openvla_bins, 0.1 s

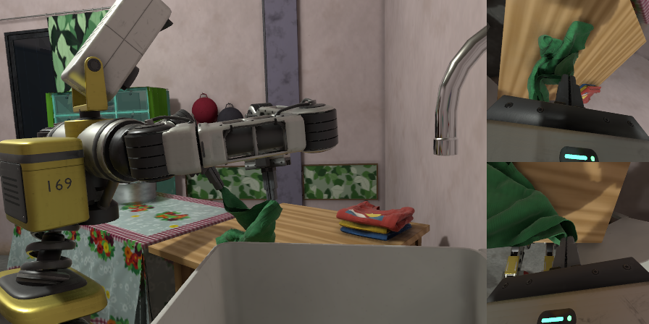R 74 86 1017, 13 99 1, 90 -11 -43, 1. L -71 64 1130, 46 80 40, 33 -57 75, 2. Base. Camera 400, -5 -99 -12

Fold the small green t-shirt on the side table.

126 119 129 128 116 123 0 124 120 132 128 132 129 0 128 128 128
